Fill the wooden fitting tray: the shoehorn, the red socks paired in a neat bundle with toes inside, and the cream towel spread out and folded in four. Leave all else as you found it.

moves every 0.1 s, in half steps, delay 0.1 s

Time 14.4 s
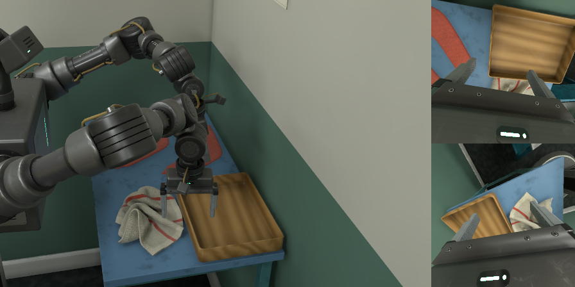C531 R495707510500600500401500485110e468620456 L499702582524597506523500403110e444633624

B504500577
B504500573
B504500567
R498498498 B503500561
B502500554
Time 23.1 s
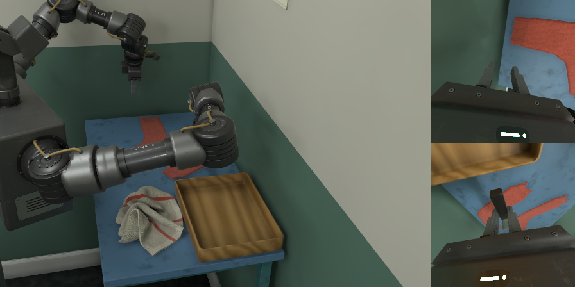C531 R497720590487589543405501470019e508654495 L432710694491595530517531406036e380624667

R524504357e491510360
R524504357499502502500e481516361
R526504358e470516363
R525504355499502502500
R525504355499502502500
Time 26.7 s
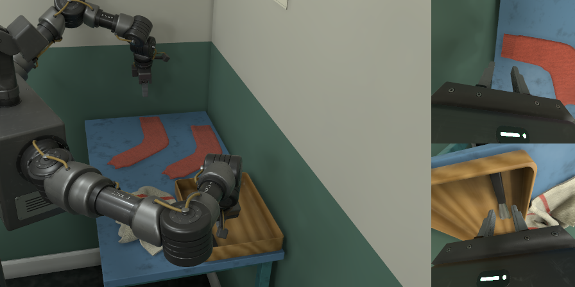C531 R508729526488592537407502464037e495665442 L449714692503597523519522404036e388630666

R461446596488480493500e547442605 L626532487485502474500
R454476615488480493500e548444627 L626540487485502474500
R452492621488482493500 L623546488486500473500
R451500620488482493500 L619556487487500473500
R450502620491482492500 L611558489487502475500
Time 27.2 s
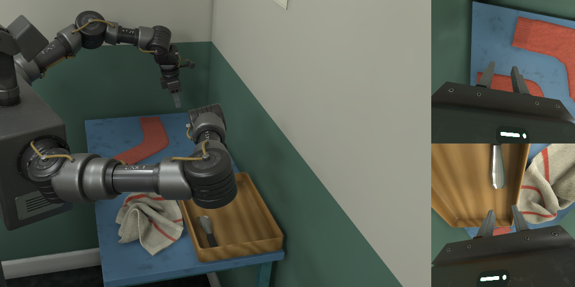C531 R496722554489596525414504448037e506652475 L481725688525596511522505403036e405648662

R450506620493482493500e506472652 L591552491489502479500
R449510622491482492500e489458656 L569540491492500483500
R451518620491482492500e475466659 L538522496497500489500
R452524618491482492500e466484656
R452534614490482494500e460506650
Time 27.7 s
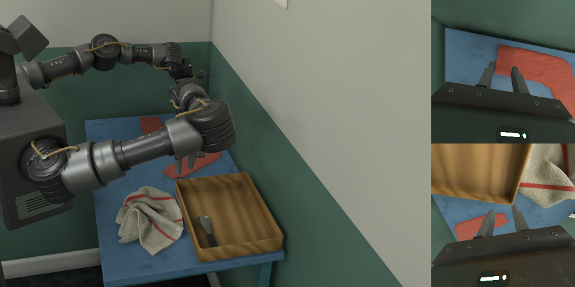C531 R484726585493599515424504435037e503644516 L496734687536593505521497402036e413660656

R455538609491482492500e451512642
R464536591493486493500e452514614
R472528570496490495500e458512585
R485514538499494497500
hold
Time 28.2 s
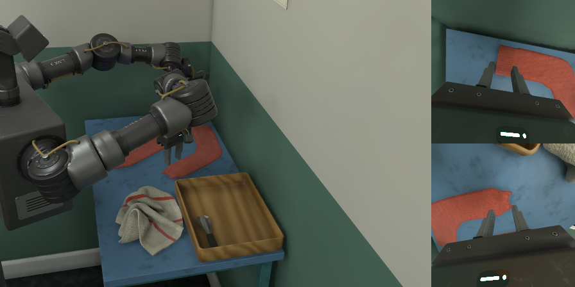C531 R475733606496600508432503427037e492647543 L496733687536593505521497402036e413660656

R501500498500500500500
hold
hold
R500522500 L507520504498500499500
R500544500 L514540504
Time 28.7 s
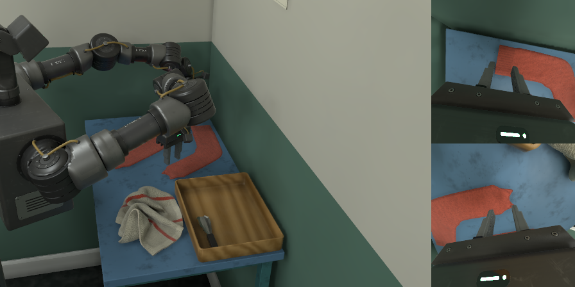C531 R475735606496600508432503427037e492648543 L496734687536593505521497402036e413661656

R500556500 L517554503
R502550501 L516550505
R498542499 L508542503500500500500
R498532499 L503530499
R498518499 L500518500
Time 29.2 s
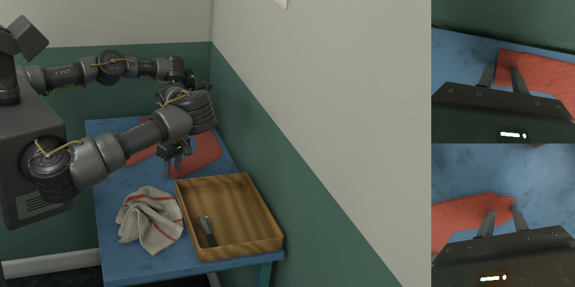C531 R475746606496600508432503427037e493656545 L499746688536593504521496402036e418673651

R498510499502500501497
R500510500500500500496
R502510501500500500500
R502510501500500500503
hold
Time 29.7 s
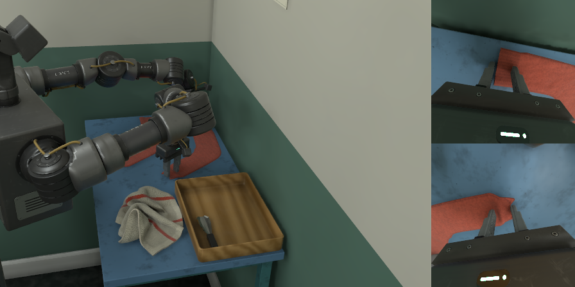C531 R475746605496600508432503427033e493657545 L499746688537593504521496402036e418673651

hold
R507510504500500500490 L500510496499500502464
R509508508500500500490 L502510489
R511508509500500500490 L504510486
R511508509500500500490 L504508486
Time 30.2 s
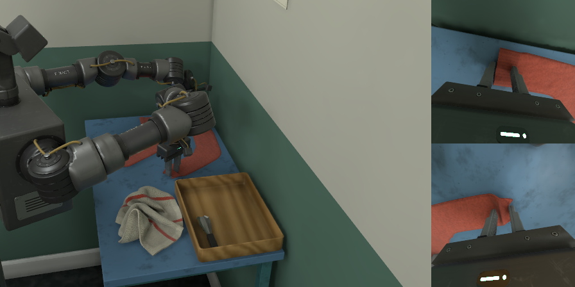C531 R476746607496600508432503427026e493657545 L499746686537593504521496402019e418673651

R512508510500500500490 L502510489
R510508511500500500492 L503510492
R507508507500500500492 L501510494
R505508503502500501493
hold
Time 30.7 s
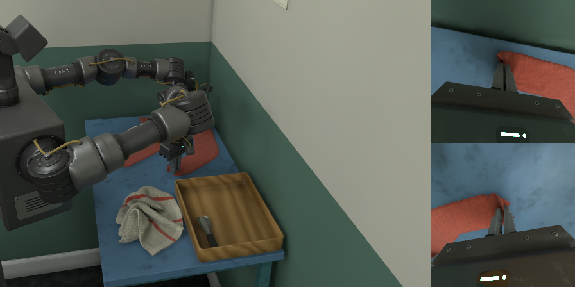C531 R478746609496600509432504427005e492657546 L500746684537593504521496402002e418671651

R503508499499500502500
hold
hold
hold
R500484500500500500500 L500488500500500504500
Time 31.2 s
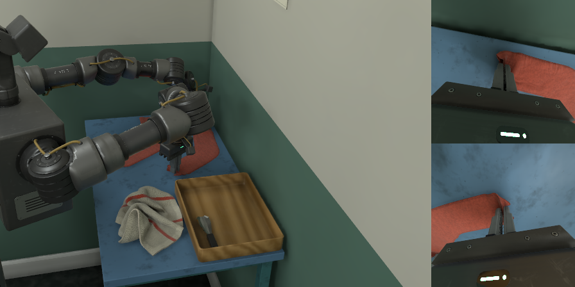C531 R478746609496600509432503426005e492657546 L500746684536593504521496402002e418671651

R496458502 L496464502498500506500
R485430505500498500495e487448499 L482434505498500511500
R468414506e480440502 L465414506497498512500
R451408510501498498500e473438505 L451406510496498514500
R444414514e468440510 L439414514495498516500
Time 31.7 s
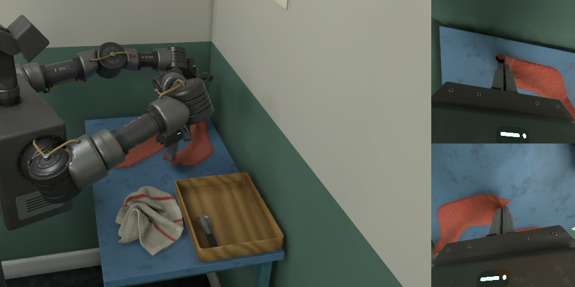C531 R472729610496600509433504426002e489645546 L494729686528596502522496403002e418661649

R440432517500498500500e460438515 L430432517495498516500
R436454516500498500500e459450519 L422452519495498516500
R429472515e462470523 L416470521496500514500
R427484518500498500500e466486528 L413482521496500514500
R431502516500498500500e470500533 L419502520496498514500
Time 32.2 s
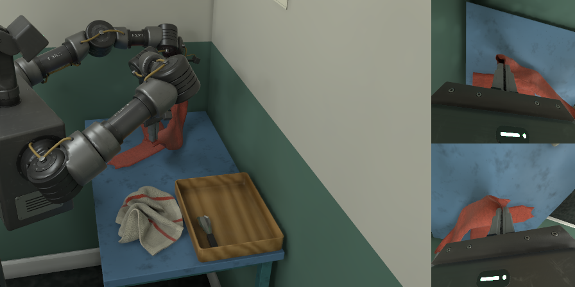C531 R455718614497600509434505425002e479635551 L474718691516599499524495403002e407646657

R436518516e474510533 L427520518496498514500
R447538514502498501500 L440538512497498512500
R456550510 L454548509495500511500
R462556507500498500500 L461556509496500510500
R465556506 L465558506498498511500
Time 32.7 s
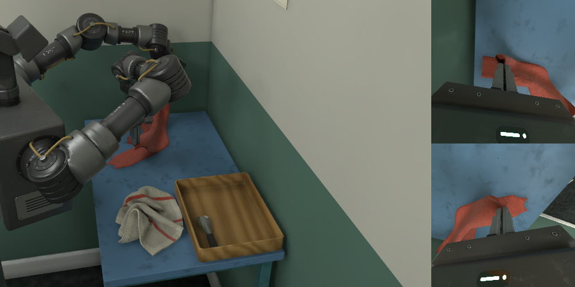C531 R442727617497599509435505424002e474641560 L460727694506600496525494403002e401647665

R467554508 L465554506499498509500e494538520
R468552506501498498500 L468550506499500506500
R471546505 L470544507498500503500
R473540505 L472540506
R473534505 L473536505
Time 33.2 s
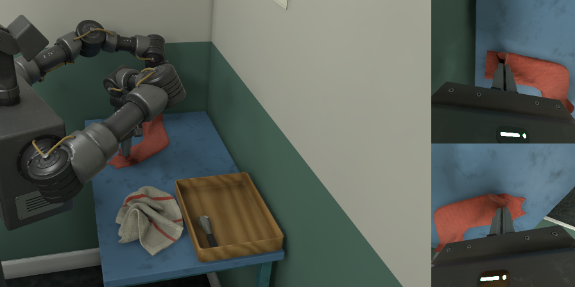C531 R434740619497600509436506423002e470649567 L452740696501600494526494404002e397655671

R476530504 L476530504
R485520502 L483520504
R494508501
hold
hold
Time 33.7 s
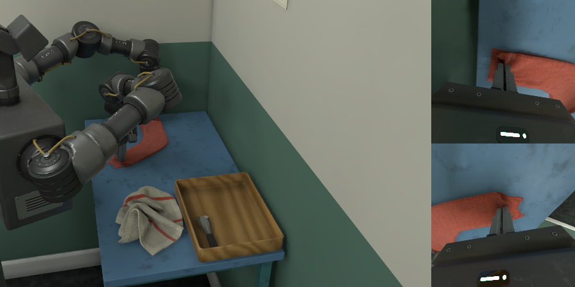C531 R430744620497600510436506423002e468653569 L448744697501600494526494404002e393657674

hold
hold
R493500493500500500540 L497500508500500500540
R488500485500500500540 L495500516500500500540
R485502479500500500540 L496500514500500500540
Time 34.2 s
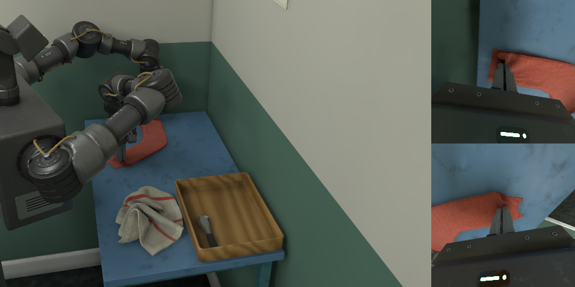C531 R429744618497599510436506423012e469653569 L448744698501600494526494404015e393657674

R486502482500500500532 L499500506500500500535
R490502486
hold
hold
hold
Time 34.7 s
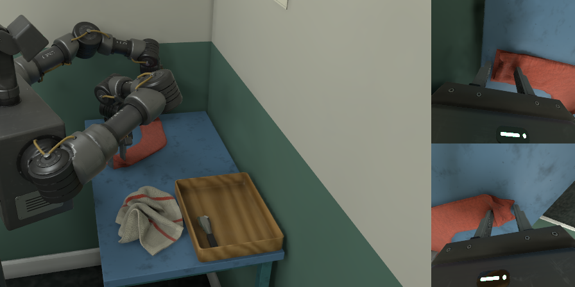C531 R427745616497599510436506423044e469653569 L448744699501600494526494404050e394657674

hold
hold
R501508503 L497512498
R499516506 L495522497501498498500
R499514506 L495518497
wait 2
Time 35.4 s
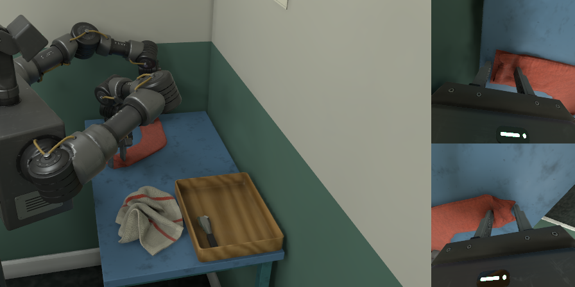C531 R427746616498599510436506423044e468654569 L447746698502600495527494404050e392658676

R500508500501500503500
L499506502
hold
R502506504500500500460 L501506498500500500460
R506506509500500500460 L504508490502500501460
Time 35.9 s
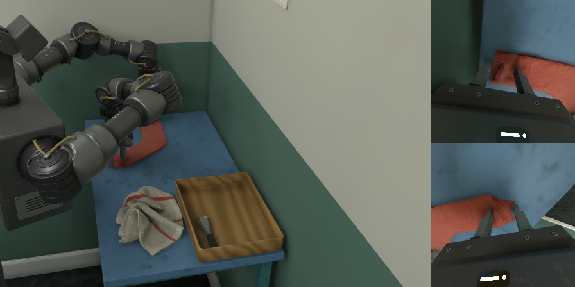C531 R427746617497599510436506423039e469654569 L447746698502600494527494404050e392658676

R510504511500500500461 L504508486502500501460
R510504511 L503508483501500503460
R510506511 L502508485501500503490
R510506514 L503510488502500501493
R509506513 L504510490500500500500
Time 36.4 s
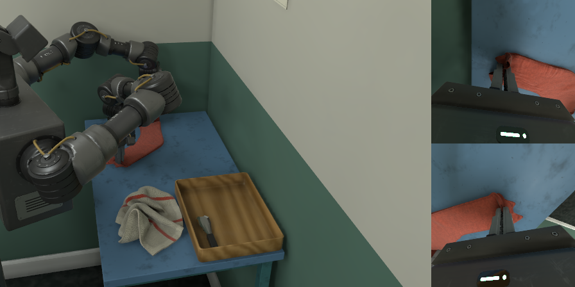C531 R429746619497599510436506424003e469655569 L448746694502600495527495404017e392657675

L503510492500500500491
L502510497499500502493
L499510502
hold
hold
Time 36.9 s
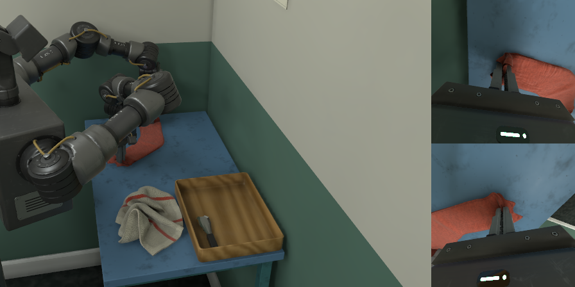C531 R430746620497599510436506424003e469655569 L449746693502600495527494404007e392657675

hold
R507482511503494499500
R512460522506490499500
R516448534507486500500
R521446542508484498500
R528450553511484497500
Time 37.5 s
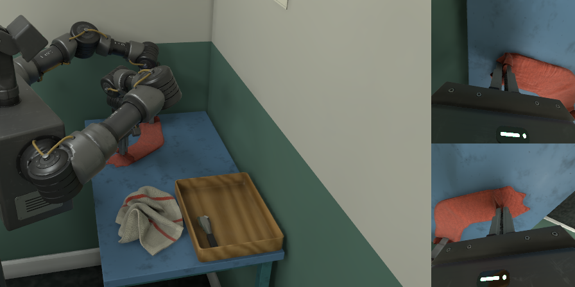C531 R433737626497599515443510418003e468649568 L449746693502600494527494404007e392657675

R533456561511484497500
R537468566511482497500
R537482568512482496500
R537500568512482496500
R535516565511482497500
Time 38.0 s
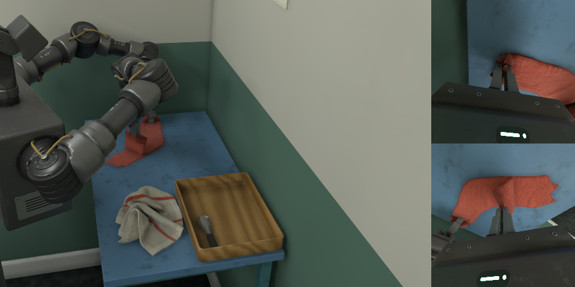C531 R442729642496597524457520412003e465647570 L449746693502600494527494404007e392657675

R533528561511484497500
R529534559511484497500
R526538549509486496500
R520536539508488498500
R517538530508490498500
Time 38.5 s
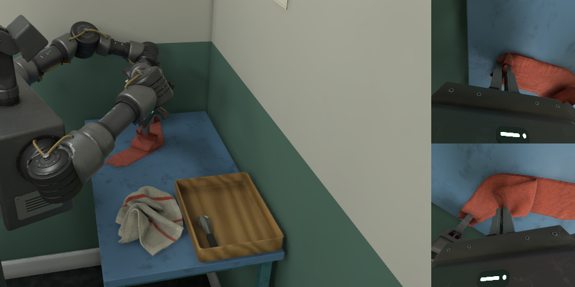C531 R449737655494595531469528409003e461655574 L449746693502600494527494404007e392657675

R513534525506492499500
R508522514
R503510507503498499500
hold
hold
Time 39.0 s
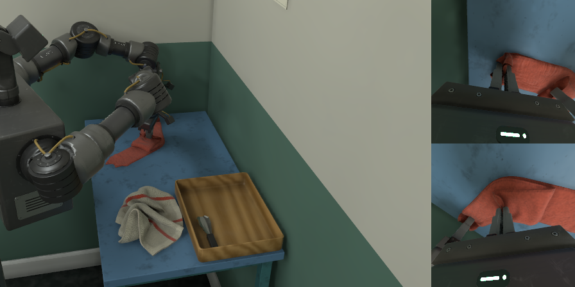C531 R451742659494594534473531409003e461660575 L449746693502600494527494404007e392657675

hold
hold
hold
R501502503
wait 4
R503500507498500499525
R504496512
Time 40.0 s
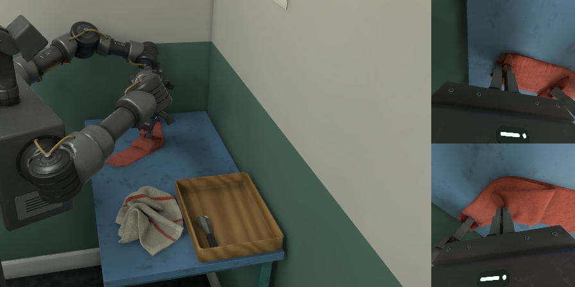C531 R451742659494594534473531409003e460660576 L449746693502600494527494404007e392657675

R504496517
R505496515
hold
R502500504
hold
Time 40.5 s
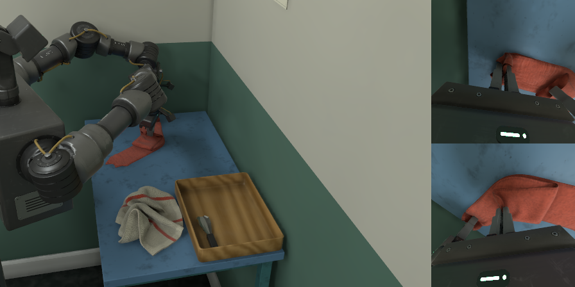C531 R451741662494594533473531409006e457660577 L449746693502600494527494404007e392657675

hold
hold
hold
hold
R501474494496504502508
R501448484492510505500
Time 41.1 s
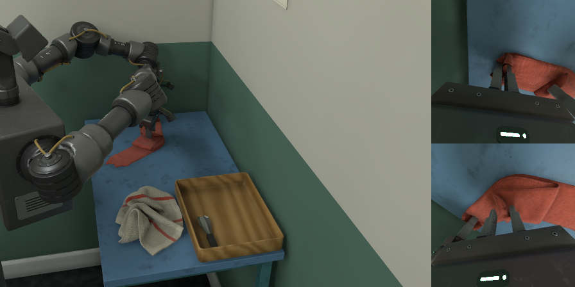C531 R451740661494594533472530409028e457659577 L449746693502600494527494404007e392657675

R486440458488518504500e510442480
R470454431483522504500e520440472
R455474413483522504500e531454470
R445492407485520505500e535470470
R442504404485520505500
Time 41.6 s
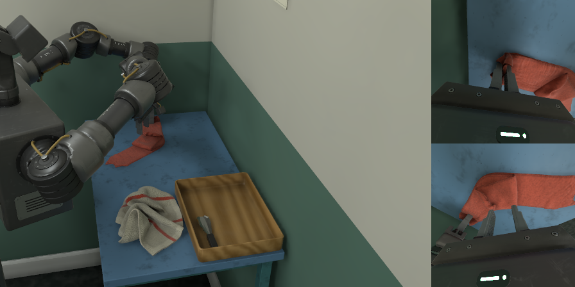C531 R441729642496598522454517413036e463647571 L449746693502600494527494404007e392657675

R442508404483520504500
R441522406483520504500
R443538414482520505500
R451546431485518505500
R463544451488514504500
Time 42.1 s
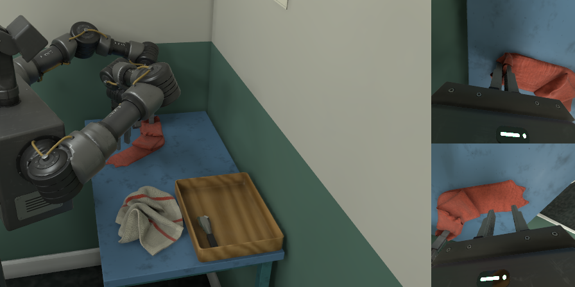C531 R428737620495599510440505420036e468650568 L449746693502600494527494404007e392657675

R478528475493508503500
hold
R500502500
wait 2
R500518500498500499500
R500536500e492514509
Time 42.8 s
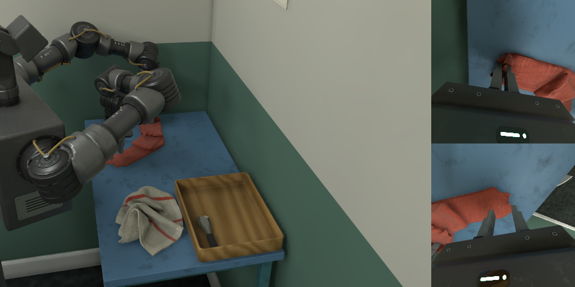C531 R426739618495600508438503422036e468653569 L449746693502600494527494404007e392657675

R499542502e494522510
R499536502
R500522500
R502508501
hold
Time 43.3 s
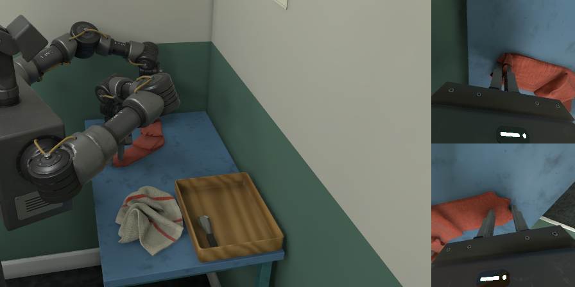C531 R425746618495600508438503422036e468657571 L449746693502600494527494404007e392657675

hold
R504506505500500500490
R508506510500500500490
R510506511497500501490
R510506511497500501490
R510506511500500500490
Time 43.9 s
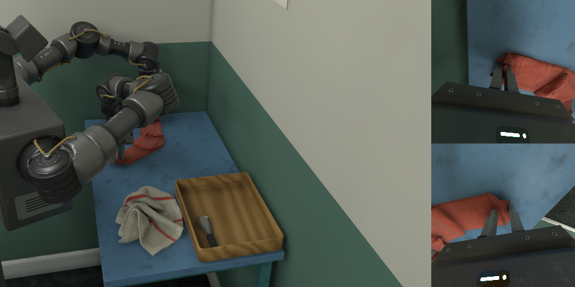C531 R427746620496600508438503422026e467657571 L449746693502600495527494404007e392658675

R510506511500500500490
R507506507499500502490
R504506505
R503506502500500500490
R500506500500500500492
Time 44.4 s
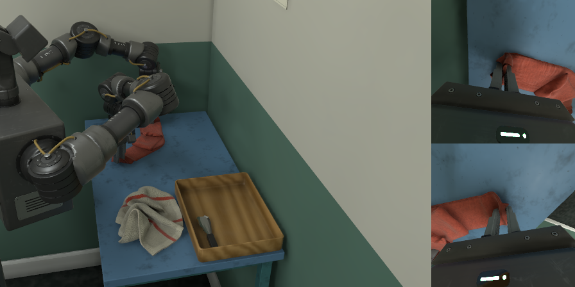C531 R428746621496600508438504422016e467657571 L449746693502600494527494404007e392657675

R500508500499500502492
hold
R500508500499500502495
hold
hold
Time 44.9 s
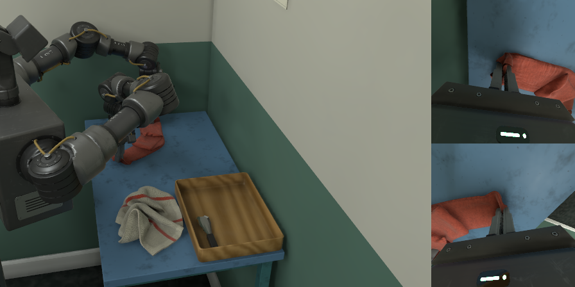C531 R428746621496600508438504422004e467657571 L449746693502600494527494404007e392657675

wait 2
R505484510503496499500
R512462522506490499500
R519446533508488498500
R523444538508486498500
R527448548511484497500
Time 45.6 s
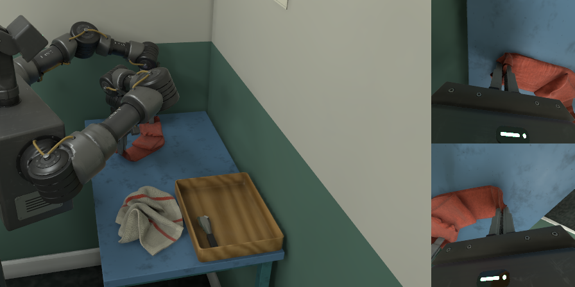C531 R431737627496599513444508417004e467650570 L449746693502600494527494404007e392657675

R531454555511484497500
R535464565514484497500
R538478567514484497500e485488505
R540496568512484496500
R538512564511484497500
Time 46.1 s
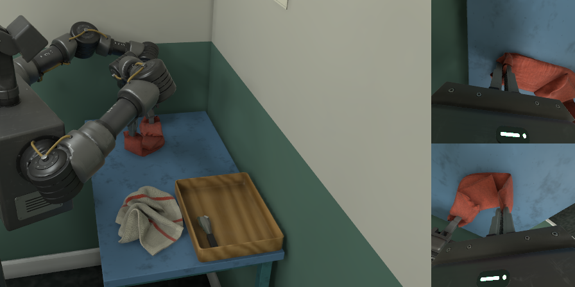C531 R440729643496597523457519412004e463646570 L449746693502600494527494404007e392658675

R533528561511484497500
R533534556511486497500
R528536549511488497500
R523536538509490496500
R517536530508490498500
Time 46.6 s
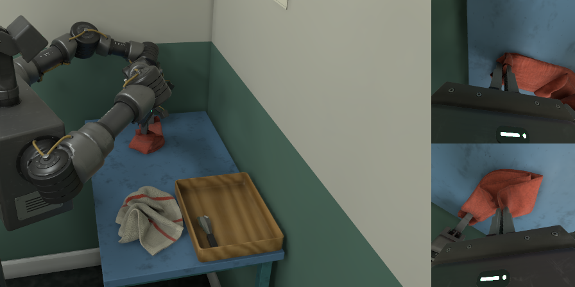C531 R448737656495595530468527409004e460655575 L449746693502600494527494404007e392658675

R513534525507492500500
R509524515506494499500
hold
hold
hold
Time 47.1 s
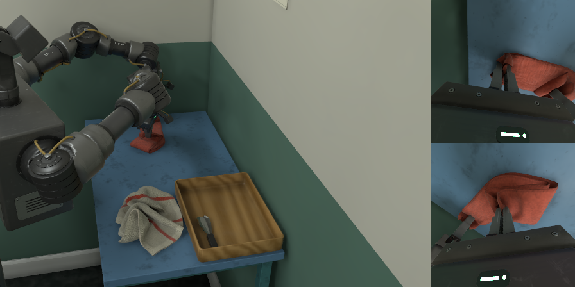C531 R450741659494594534473531409003e460659576 L449746693502600494527494404007e392658675

hold
R503500507499500502525
R504498512
R505498515
R503496514
R504498509
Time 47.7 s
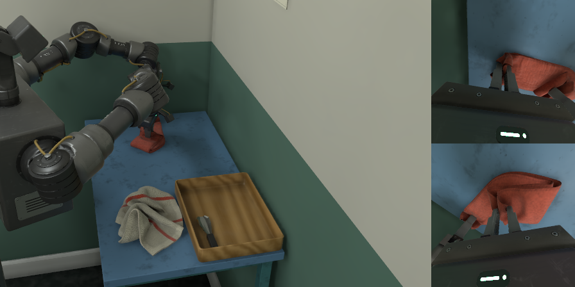C531 R450741661494594533472530409029e458660577 L449746693502600494527494404007e392658675

hold
hold
hold
R502476489496500502500 L501484491502506501500
R507452474492500505500 L501458479502512501500
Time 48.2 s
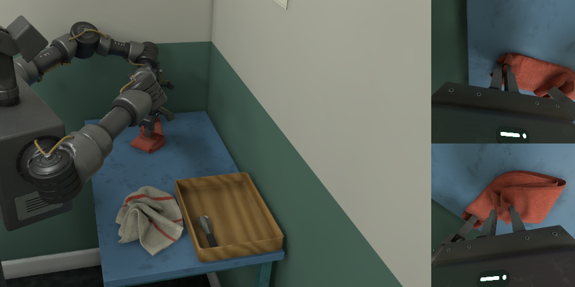C531 R451737661493595532472529408028e458659577 L449744692501600495524495403006e392657675

R526436455490500505500 L504440472503516499500
R544438441486498508500 L502436466503516499500
R569452435485498509500 L502440459502518501500
R584472434485498509500 L504446453502518501500
R591484434485498509500e537478467 L506454445502520501500
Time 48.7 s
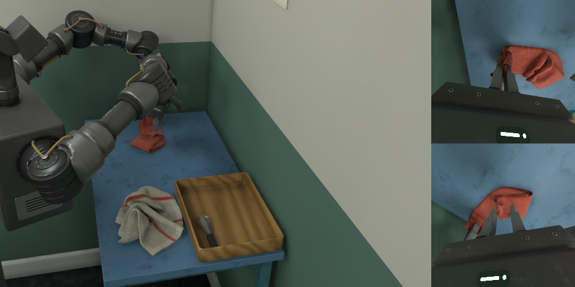C531 R464726647487597521472517406028e466649569 L449730683501600497511497401006e390645673

R588484435485498509500 L506460438502520501500
R589482433486498508500 L503474431502520501500
R585482436487498509500 L504492429502520501500
R581484442487498509500 L505512435500520500500
R569488451489498507500 L506528438500520500500
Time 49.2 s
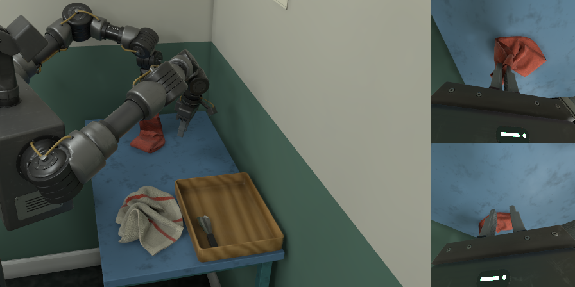C531 R486722631478597510473503404028e472646564 L451726666500600498493498400006e391640670

R539492472 L505538444502518501500e517510492
R514496490 L502540447503518499500e521512489
R501500498498500499500 L502542456501516498500e521518492
L502542466500512500500
L502542475500512500500
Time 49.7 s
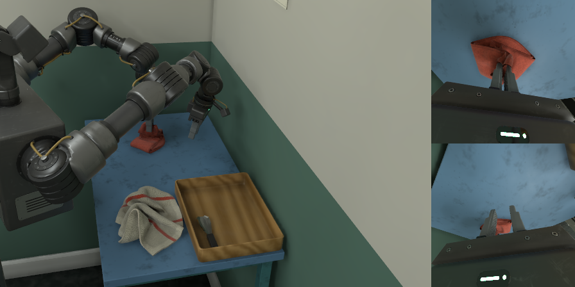C531 R491721627477597506473500404028e472646564 L452737653500600500477500403006e396644668

L501540479500512500500
L501524487
L500508493
hold
hold
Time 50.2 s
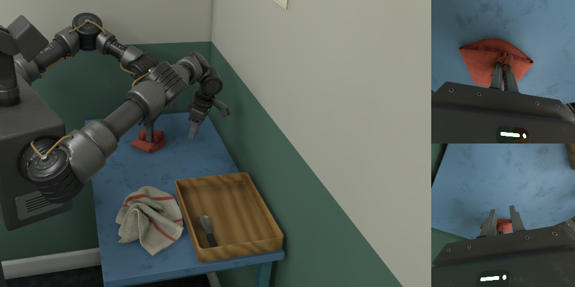C531 R491721627477597506473500404028e472646564 L452741651500600500473500404006e398647668

hold
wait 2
R499500497
hold
hold
L500500500
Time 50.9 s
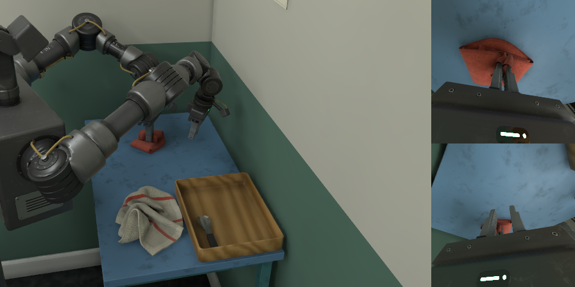C531 R491721627477597506473500404028e472646564 L452741651500600500473500404006e398647668

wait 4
L497500493500500500530
L497500486
L495500482
L495500482
hold
hold
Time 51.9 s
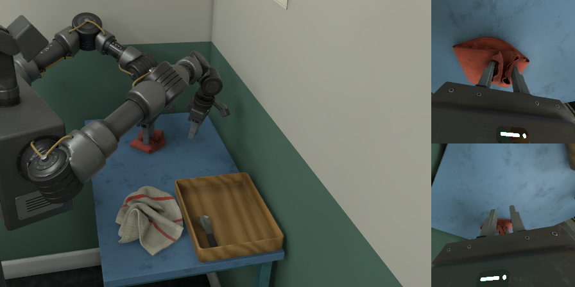C531 R491721627477597506473500404028e472646564 L451741648500600500473500404036e398647667

L500500500500500500497
L501500498500500500490
L501500498500500500490
L500500500500500500505
hold
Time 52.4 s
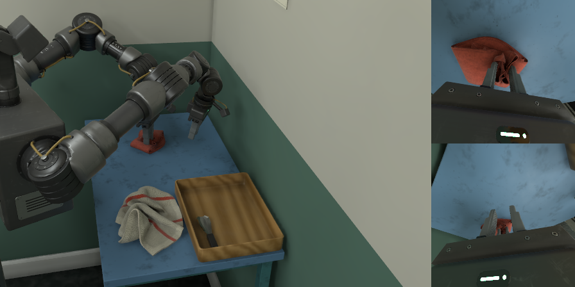C531 R491721627477597506473500404028e472646564 L451741648500600500473500404030e398647667

hold
hold
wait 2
R497500501500500500540 L500470500504494500500
R488500504500500500540 L498438503509488501500
R461502513503500499540 L490416520514482500500
